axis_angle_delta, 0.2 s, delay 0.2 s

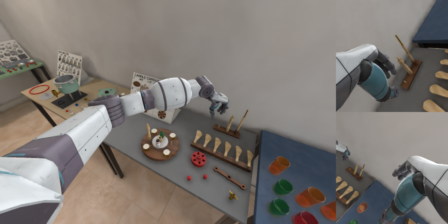R 560 -410 1331, 0 0 -100, 100 0 0, 119, tips 21 -13 152, 30 130 154, 6 130 155. L 795 -65 989, 10 -4 -99, -67 74 -10, 33, tips 21 -31 153, 34 -85 154, 9 -85 154. Base. Head 18 42. Camera 107 26 1555, 71 23 -67, 31 -95 0

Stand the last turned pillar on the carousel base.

right position: 0.0 0.0 0.1; rotation: 0.73 -0.67 0.14 0.2; thumb: 0.0 0.0 0.0
left position: 4.3 -8.6 -0.7; rotation: -0.07 -0.20 0.98 2.8; thumb: 0.0 0.0 0.0; index: 0.0 0.0 0.0; middle: 0.0 0.0 0.0
base: 0.0 0.0 0.0
